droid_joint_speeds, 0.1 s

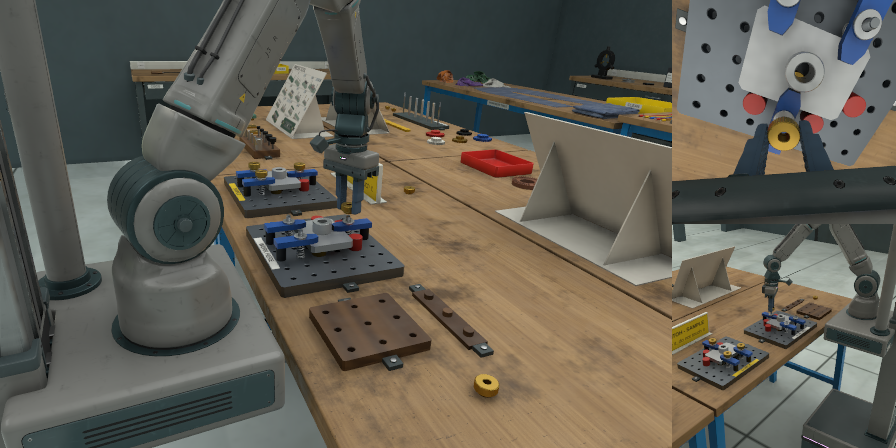R joints -11 29 28 112 -20 43 -152, 446 257 104, 1 0 -100, -38 92 0, 31. Torso joints 541. Base. Camera 10 -590 460, 40 83 -39, 91 -42 3

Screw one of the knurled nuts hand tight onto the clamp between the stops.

[-0.03, 0.04, -0.02, 0.01, -0.03, -0.04, 0.04, 1.00, 0.000, 0.000, 0.000, 0.00]
